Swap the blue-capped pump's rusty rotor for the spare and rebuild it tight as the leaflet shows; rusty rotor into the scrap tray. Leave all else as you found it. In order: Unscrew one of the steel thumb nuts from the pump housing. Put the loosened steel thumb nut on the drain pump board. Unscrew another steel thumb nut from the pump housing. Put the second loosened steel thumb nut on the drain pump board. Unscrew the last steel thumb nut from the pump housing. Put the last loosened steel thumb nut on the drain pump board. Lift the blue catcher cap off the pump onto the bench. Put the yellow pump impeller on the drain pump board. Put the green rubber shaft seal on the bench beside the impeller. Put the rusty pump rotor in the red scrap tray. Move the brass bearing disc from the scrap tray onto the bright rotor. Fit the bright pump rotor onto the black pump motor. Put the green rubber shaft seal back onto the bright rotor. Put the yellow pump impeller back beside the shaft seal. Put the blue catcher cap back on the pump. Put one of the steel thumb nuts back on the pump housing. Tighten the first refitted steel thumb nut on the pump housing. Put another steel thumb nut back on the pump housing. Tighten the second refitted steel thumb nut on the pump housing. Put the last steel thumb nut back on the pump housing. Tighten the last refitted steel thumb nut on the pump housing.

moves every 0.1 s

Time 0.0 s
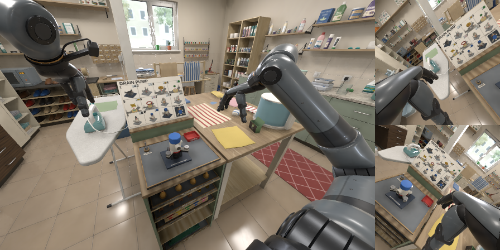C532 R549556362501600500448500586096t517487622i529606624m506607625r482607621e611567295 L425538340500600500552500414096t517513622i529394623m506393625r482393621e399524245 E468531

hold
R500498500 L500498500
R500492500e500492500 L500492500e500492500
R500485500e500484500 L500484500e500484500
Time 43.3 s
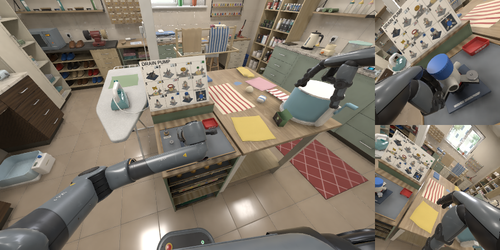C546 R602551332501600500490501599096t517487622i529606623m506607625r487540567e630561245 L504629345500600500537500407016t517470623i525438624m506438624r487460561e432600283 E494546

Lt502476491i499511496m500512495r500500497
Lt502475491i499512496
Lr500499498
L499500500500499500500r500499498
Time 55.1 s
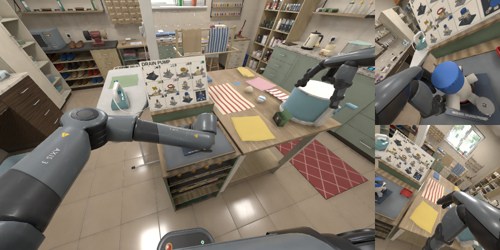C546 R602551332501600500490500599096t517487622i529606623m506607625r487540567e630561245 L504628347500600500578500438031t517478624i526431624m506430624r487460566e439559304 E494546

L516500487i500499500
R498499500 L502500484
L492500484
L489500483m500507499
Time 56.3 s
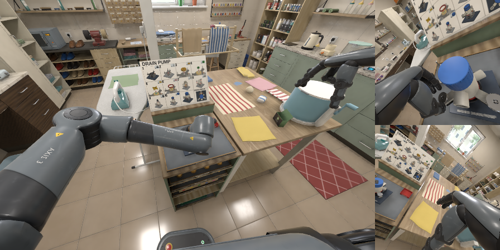C546 R602550332501600500490501599096t517487622i529606623m506607625r487540567e631562245 L502629345500600500578500438032t515479624i525432624m506430625r487460566e437558303 E494546

L515499512i500497500
R501501501 L520499500
L516500488
L502500484
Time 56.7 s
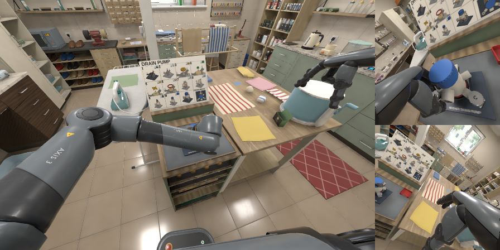C546 R602551332501600499490501599096t517487622i529606623m506607625r487540567e630561244 L507628344499600500578501438033t517476624i526430625m506425626r487460566e442559303 E494546

L491500483
L489500483m500507499
L493500482i500504500
L500500482i499506500m500501500
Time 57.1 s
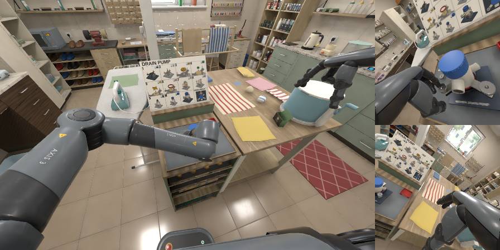C546 R602551332501600499490501599096t517487622i529606623m506607625r487540567e630561245 L504628338500600501578501438032t517476624i526424625m506431625r487460566e438559303 E494546

L501500487i499508499m500499500
R501500499 L492501497i499509499e491496499
L486500506i499508498
L490500505i500502500
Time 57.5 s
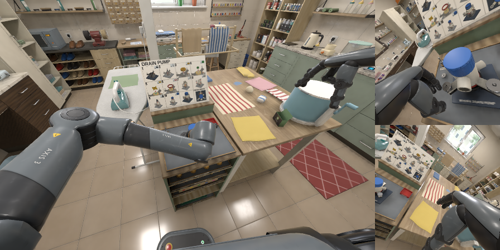C546 R602551332501600500490501599096t517487622i529606623m506607625r487540567e630561245 L500628337500600500579501438028t517476624i525433624m506430625r487460566e434558303 E494546

L496500502i500498500
L499500500i500497501
R500500500 Li500497500
L500500499
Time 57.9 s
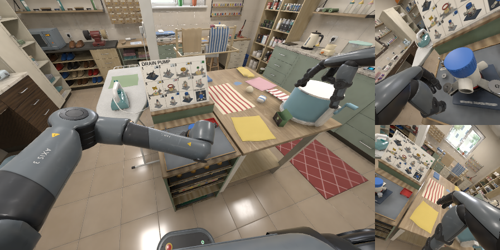C546 R602551332501600499490501599096t517487622i529606623m506607625r487540567e630561245 L500628337500600500578500438029t517476624i526431625m506430625r487460566e434558303 E494546

hold
hold
L493500510
L490500518
L499500516
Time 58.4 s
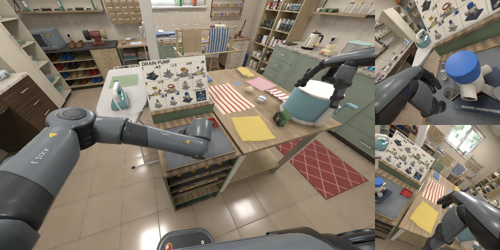C546 R602551332501600500490501599096t517487622i529606623m506607625r487540567e630561245 L498628341500600500579500438030t517476624i526430624m506430625r487460566e432558302 E494546

L512499512
R501500499 L517499514
L516499515
L517499504
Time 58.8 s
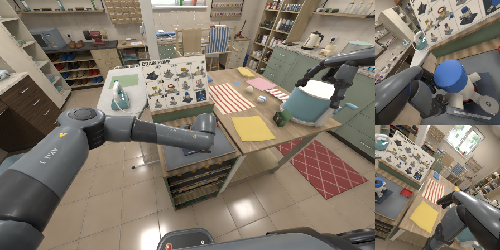C546 R602550332501600500490500599096t517487622i529606623m506607625r487540567e630562245 L503628347500600500578500438033t516479624i526430624m506430625r487460566e439559304 E494546

L518500490e513500501
L507500484e502499500
L494500484e490499499
L490500483m500507498
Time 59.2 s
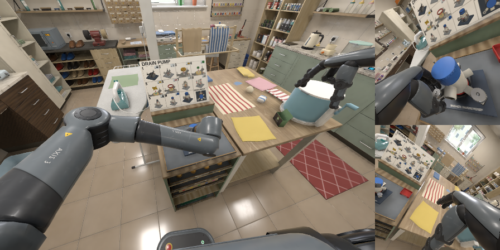C546 R602551332501600499490501599096t517487622i529606623m506607625r487540567e630562244 L506628342500600501578501438033t517476624i526427625m506426626r487460566e441559303 E494546

L491500482i500503500m500506499
L497500482i499506500m500502500
L502500485i499508499m500499500
L496500495i499507499m500499500
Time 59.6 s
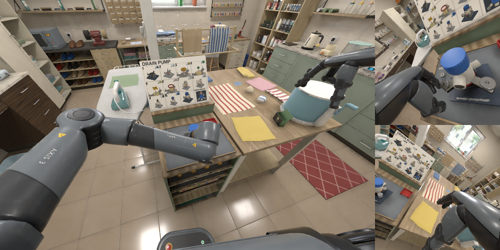C546 R602550332501600500490501599096t517487622i529606623m506607625r487540567e631562245 L504628336500600500579500438030t517476624i526429625m506431625r487460566e438559303 E494546

L487501507
L492502516i500499500
L503502519500502499500
R499500501 L507501515500515500500e500492501
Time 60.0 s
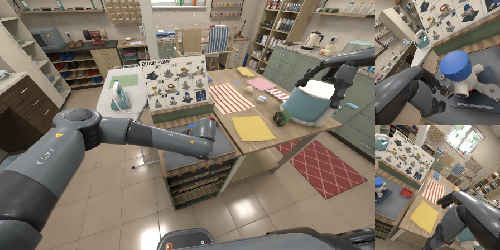C546 R602550332501600500490501599096t517487622i529606623m506607625r487540567e631562245 L502628341500600500578500437029t517476624i526431624m506430624r487460566e436559303 E494546

L504500508500528500500i500499500e486486499
L502499504500533500500e479485497
L501499502500532500500t500497500i500502500m500503500e477488495
L500499501500520499500t500492500i499508500m500508500
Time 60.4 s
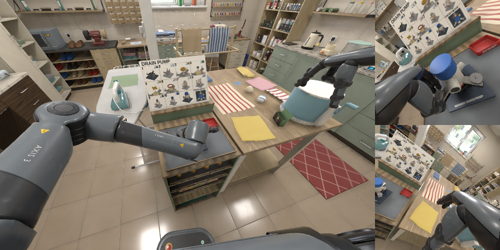C546 R602550332501600500490501599096t517487622i529606623m506607625r487540567e630561245 L504628344499600500543500410029t517476624i526431625m506431624r487460566e429553302 E494546

L500500500500508499500t500498500i500501500m500501500
R501500500 Lt500493498i500503499m500502499r500500499
Lt500501500i500501500m500503500r500500501
R501500499 Li500499500
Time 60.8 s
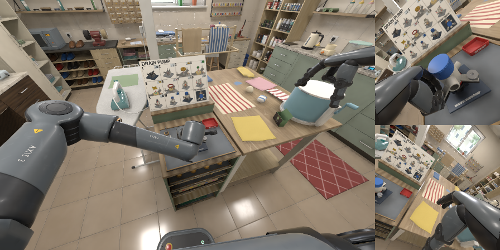C546 R602550332501600499490501599096t517487622i529606623m506607625r487540567e630561245 L504628344500600500537500407020t517471623i525434624m506435624r487460566e427553301 E494546

Lr500500501
Lt500499500i500501500m500500499
Lt500492498i500505499m500502498r500500498
R500500500 Lt501488497i499507499m500504498r500500497
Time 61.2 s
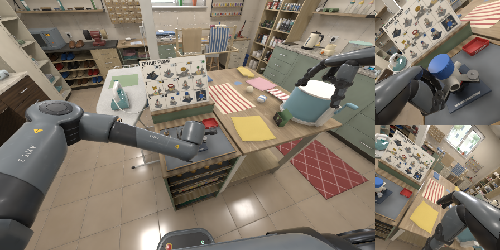C546 R602550332501600500490501599096t517487622i529606623m506607625r487540567e630561245 L504628344500600500537500407019t517471623i525435625m506438624r487460567e427553301 E494546

L500500500500496500500
L501500500500478500500t501490497m500504499r500500497
L501500500500458500500t501489497i499507498m500504499r500500497e535516507
L502500500500448500500m500505499r500500497
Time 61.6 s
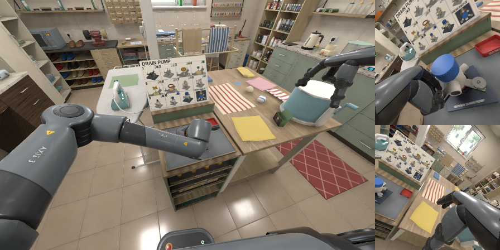C546 R602550332501600500490500599096t517487622i529606623m506607625r487540567e631561245 L504628344501600500565499424016t516469623i525435625m506439624r487460563e435557303 E494546

L502500500500450501500t502487497i499508498m500506498r500500497e539506504
L501498499500468501500r500500497e529493504
L500495499t503486496e511489502
L500496500500498500500t502487496i499509497r500499497e503492501
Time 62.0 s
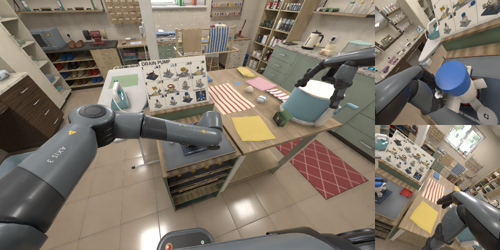C546 R602551332501600499490501599096t517487622i529606623m506607625r487540567e630562245 L504628343500600500592500462015t517469623i525435625m506439624r487460559e445557304 E494546

hold
hold
Lr500499499
hold
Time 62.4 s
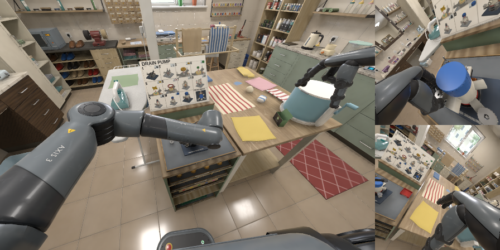C546 R602550332501600499490501599096t517487622i529606623m506607625r487540567e630561245 L504627344500600500593500462015t517469623i525435624m506439624r487459557e445556304 E494546

hold
L500496500
L500492500e501488501
L500485500e501477501
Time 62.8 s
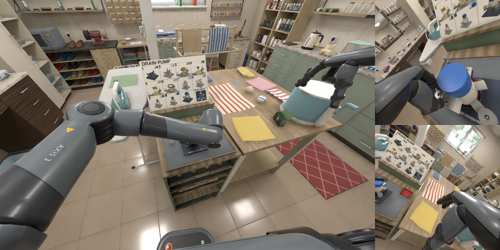C546 R602550332501600499490501599096t517487622i529606623m506607625r487540567e630561245 L504626344500600500593500462015t517469623i525435624m506439624r487458557e446553304 E494546

Re500501500 L499480500500501500500e500474501
L496484498500504500500e496479500
L492494496500508500500e490485499
L483506492500516500500e476488497
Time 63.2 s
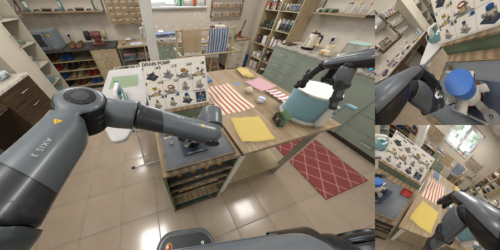C546 R602551332501600500490501599096t517487622i529606623m506607625r487540567e630562245 L502621343500600500590500456015t517469623i525435624m506439624r487458557e443545304 E494545

L476515490500525500500e465496495
L475524495500528500500e461505493
R498500500 L477533501499527500500e469509493
L479539509499525500500
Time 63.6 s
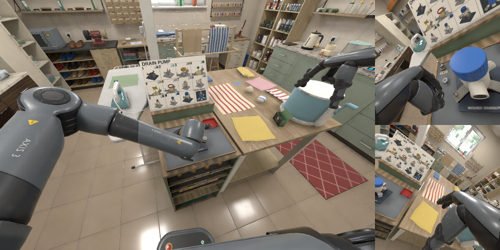C546 R602551332501600500490501599096t517487622i529606623m506607625r487540567e631562245 L493630341500600500567500425015t517469623i525435624m506439624r487458557e429545302 E494546

R501500500 L483539514500523499500
L488532511500516499500
L493520507501509500500
L497514503501504500500
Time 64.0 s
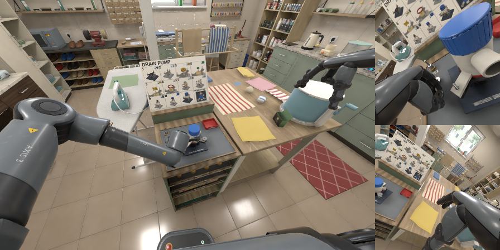C546 R602551332501600499490501599096t517487622i529606623m506607625r487540567e630562245 L487644345500600500546500411015t517469623i525435624m506439624r487458557e423551300 E494546

L499513500
L500510500e503504501
L500506500
L500502501t503487496m500506497r500499500
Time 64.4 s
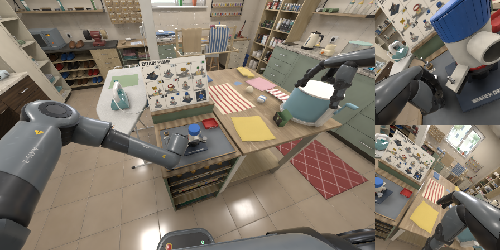C546 R602551332501600499490501599096t517487622i529606623m506607625r487540567e630562245 L487648346500600500545500411015t516469623i525436624m506439624r487458557e424552300 E494546

hold
hold
L500501500
Lt502490497i499506498m500504498
Lt501497499i500502499m500501499
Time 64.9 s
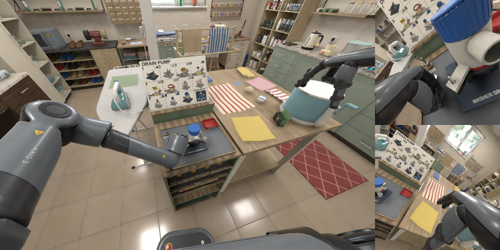C546 R602551332501600500490501599096t517487622i529606623m506607625r487540567e630562245 L487648346500600500545500411015t517469623i525436624m506440623r486457557e424552300 E494546

Lt500501500i500499500m500499500
Lt500501500i500499500m500499500
Lt500502500i500498500m500498500
Lt500503500i500498500m500498500
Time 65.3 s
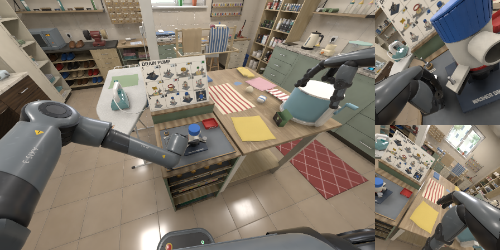C546 R602551332501600500490501599096t517487622i529606623m506607625r487540567e630562245 L487648346500600500545500411018t517471623i525434624m506438623r486457557e424552300 E494546

Lt500507500i501494500m500493500r500501501
Lt500509501i501493501m500492501r500501505
Lt500509501i501492501r500503507
Lt500507501i501493501r500502507
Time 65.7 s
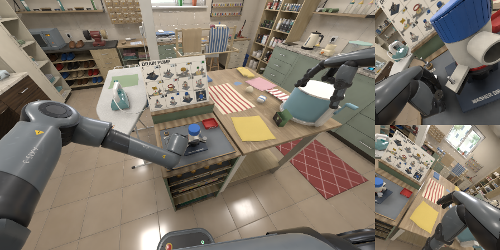C546 R602551332501600500490501599096t517487622i529606623m506607625r487540567e630562245 L487648346500600500545500411031t517477623i526429625m506430624r487459561e424552300 E494546

Lt500505500r500501505
Li500496500r500500503
hold
Lt500499500i500501500r500500501
Lt500494500i500503500m500502500
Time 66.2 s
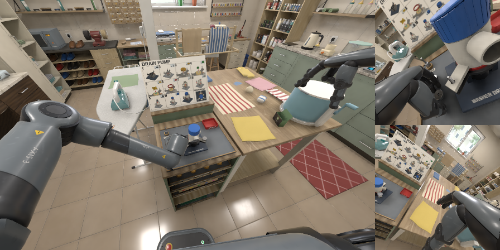C546 R602551332501600500490501599096t517487622i529606623m506607625r487540567e630562245 L487648346500600500545500411038t517481623i526425625m506429624r487460566e424552300 E494546

L499501500t501487498i500506499m500505499r500500498
R499501501 Lt501483497i499509499m500507498r500500497
R498502503500501501500 Lt501486497m500505498
R496505506499502501500 Lt499507501i500498500m500495501r500500502
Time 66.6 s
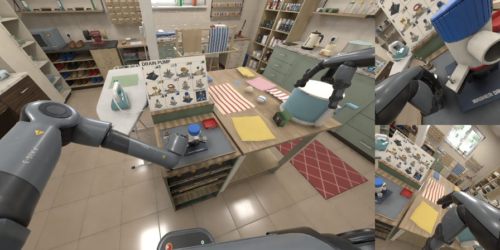C546 R602551332500600499490501600096t517487622i529606623m506607625r487540567e630562245 L487648346500600500545500411018t517467621i526431624m506435623r487460564e424552300 E494546

R495508508498502502500e499502507 Lt499512503i500496501m500493502
R501498498501499500500e500502498 L500500500t499514503
Re500500496 Lt500507501i500497501
Lt500506500i500498500
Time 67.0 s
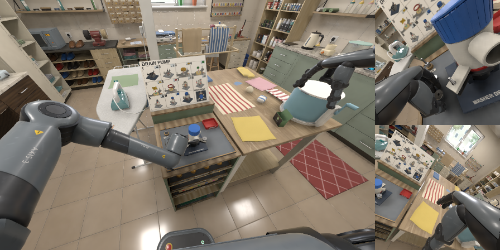C546 R602552332500600500490500600096t517487622i529606623m506607625r487540567e630562245 L487648346500600500545500411034t516478624i526428625m506428625r487460566e424552300 E494546

hold
Lt500501500i500501500
Lt500498500
R499501501499501500500
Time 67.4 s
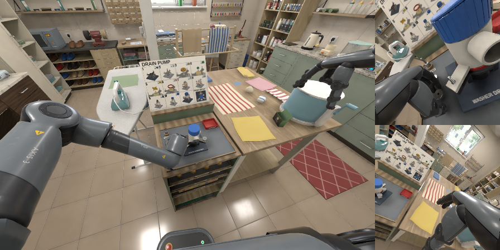C546 R602552333500600500490500600096t517487622i529606623m506607625r487540567e630562245 L487648346500600500545500411037t516481624i526427625m506428625r487460566e424552300 E494546

R498503503499501501500 Lt501497500
R496505507499502502500e500502504 Lt500498500i500501500
R494508510499502502500e499504508 Li500502499
R491510513499503502500e498505511
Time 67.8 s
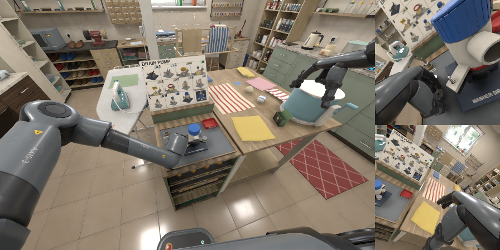C546 R600553335498600498493502600096t517487622i529606623m506607625r487540567e630562247 L487647346500600500545500411034t517479624i526427625m506428625r487460566e423552300 E494546

R488512516498504503500e498504512 Lt500499500
R486515518498504504500e497504514
R484517520498504504500e496505517 Lt500498500
R481519521498505504500e495505519 Li500499501
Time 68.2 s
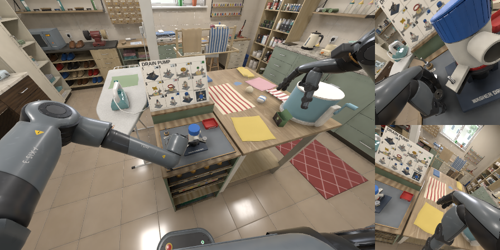C546 R594560343492600495499505600096t517487622i529606623m506607625r487540567e629564254 L487648346500600500545500411033t517478624i526429624m506428625r487460566e424552300 E494546

R478520522498506503500e495504519
R475521523498506503500e494502521 Lt501499500
R473521524498505502500e493501523
R471522523498505502500e492499524
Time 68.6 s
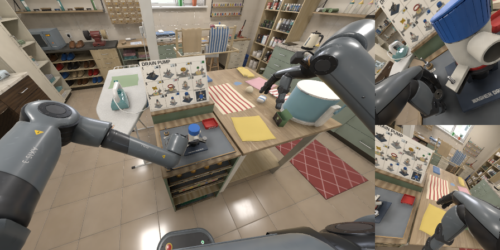C546 R584569353488599492507509599096t517487622i529606623m506607625r487540567e626564263 L487648346500600500545500411033t517478624i526429625m506428625r487460566e424552300 E494546

R471522522499506501500e492499522
R470522521499506500500e491497523
R470521519500505499500e490496523
R471521518500505499500e492495519 Li500499499
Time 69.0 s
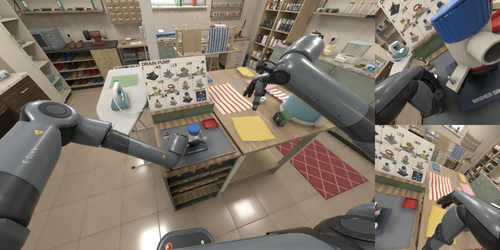C546 R571579361488599490515512598096t517487622i529606623m506607625r487540567e622563273 L487648346500600500545500411033t517478624i526429625m506428625r487460566e424552300 E494546

R473521516501505498500e491494519
R475519514502505497500e491492518 Lt500498499
R477518513502505497500e491492517
R481517511502504497500e491490516 Li500500501
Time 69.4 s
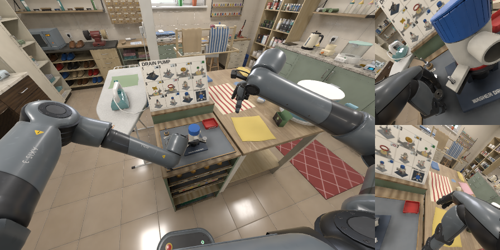C546 R561587368491599493523509597096t517487622i529606623m506607625r487540567e618559281 L487648346500600500545500411033t517478623i526428624m506428625r487460566e424552300 E494546

R484515510503504497500e493491512 Lt500499500
R486513508503503497500e494490510
R489511506503503497500e493490511 Lt500501501
R491509506503503497500e494490509
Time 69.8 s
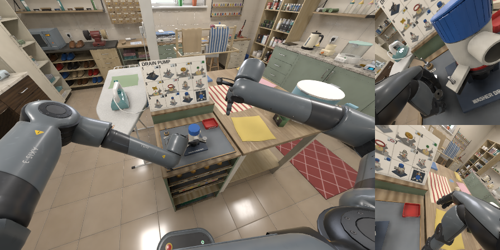C546 R555593372496600497529504596096t517487622i529606623m506607625r487540567e615555286 L487648346500600500545500411032t517477623i526428625m506428625r487460566e424552300 E494546

R494508505502502497500e495494507 Lt500501500
R496507504502501498500e496494506
R497505503502501499500e498494503 Lt500502500
R498502501501501499500
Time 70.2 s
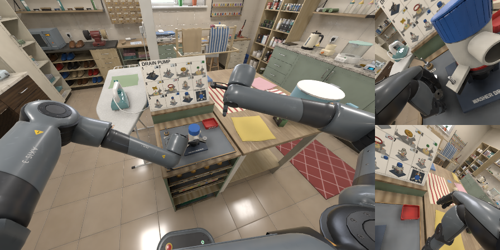C546 R553596374499600500531501595096t517487622i529606623m506607625r487540567e613552289 L487648346500600500545500411033t517478623i526428625m506428625r487460566e424552300 E494546

R499501500 Lt500501500i500500499
hold
hold
hold
